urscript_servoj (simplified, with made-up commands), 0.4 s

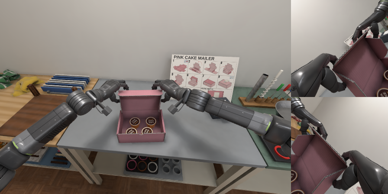R joints 68 46 -76 101 24 -25 51, 599 -96 955, 49 32 -81, 67 46 58, 56, tips 12 9 124, 23 80 125, 6 80 126, -10 40 66, -21 39 60. L joints 51 38 -51 99 41 -32 18, 603 85 956, 48 -34 -81, -65 48 -59, 55, tips 11 -11 124, 24 -80 126, 6 -80 125, -10 -40 66, -21 -39 59. Torso joints 284. Base. Head -3 39. Camera 102 -4 1381, 75 -4 -67, -5 -100 0
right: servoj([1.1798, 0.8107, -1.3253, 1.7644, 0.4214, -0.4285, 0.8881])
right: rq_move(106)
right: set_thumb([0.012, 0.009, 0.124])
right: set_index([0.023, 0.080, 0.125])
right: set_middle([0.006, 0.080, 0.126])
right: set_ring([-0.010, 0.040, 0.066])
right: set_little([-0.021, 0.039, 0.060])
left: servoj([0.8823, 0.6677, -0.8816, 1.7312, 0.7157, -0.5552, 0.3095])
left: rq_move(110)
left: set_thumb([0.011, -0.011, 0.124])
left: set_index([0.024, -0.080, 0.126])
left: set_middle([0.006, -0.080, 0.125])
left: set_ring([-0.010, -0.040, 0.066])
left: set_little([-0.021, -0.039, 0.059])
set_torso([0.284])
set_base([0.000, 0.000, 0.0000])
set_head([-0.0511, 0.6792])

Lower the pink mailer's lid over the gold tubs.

right: servoj([1.1711, 0.8056, -1.3169, 1.7667, 0.4114, -0.4307, 0.8964])
right: rq_move(150)
right: set_thumb([0.022, 0.018, 0.124])
right: set_middle([0.006, 0.080, 0.125])
right: set_little([-0.022, 0.039, 0.060])
left: servoj([0.8750, 0.6592, -0.8770, 1.7339, 0.7030, -0.5553, 0.3198])
left: rq_move(151)
left: set_thumb([0.022, -0.019, 0.124])
left: set_index([0.024, -0.081, 0.126])
left: set_middle([0.006, -0.081, 0.125])
left: set_little([-0.021, -0.039, 0.060])
set_base([0.000, 0.000, 0.0001])
